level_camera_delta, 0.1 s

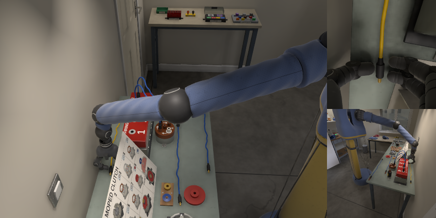R -281 1182 873, 1 100 -6, 100 0 6, 23, tips 0 -24 159, 15 22 160, -15 22 160. Base. Camera 1193, -1 66 75, 100 1 0

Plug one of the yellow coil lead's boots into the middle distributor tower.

R497503501499500500501t500500500i500500500m500500500 B500500500
